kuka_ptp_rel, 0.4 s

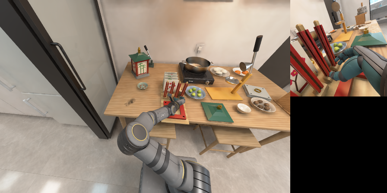R joints -77 61 -75 127 33 -9 111, 555 -32 70, 89 7 -45, 8 -100 0, 30, tips 12 18 104, 20 61 106, 5 61 105. Torso joints 389. Base. Head 6 46. Camera 20 167 613, 69 7 -72, 10 -100 0

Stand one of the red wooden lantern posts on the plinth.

PTP_REL {A1 -0.37, A2 -0.55, A3 -0.73, A4 0.11, A5 -0.38, A6 0.37, A7 -0.31}
SET_torso({t1 1.1})
